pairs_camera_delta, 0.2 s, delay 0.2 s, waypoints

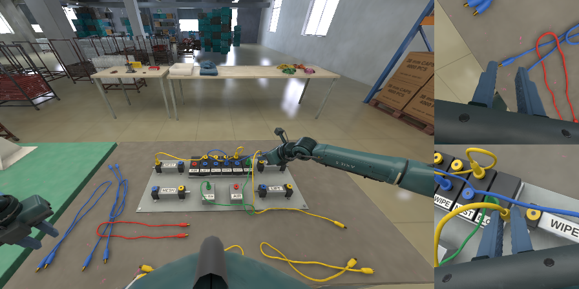R 203 58 659, -39 21 89, 82 -37 45, 11. L -457 248 383, 0 78 63, 62 -50 61, 24. Base. Head -2 39. Camera 586, 0 -78 -63

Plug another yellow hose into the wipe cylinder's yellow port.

R: position x=+8 y=-20 z=-6 rotation rx=-0.2 ry=+0.1 rz=-0.1 grip=-11 | L: position x=+0 y=+0 z=+0 | base forward=-1 left=+0 turn_left=+0.0 | head pan=+0.1 tilt=+0.0
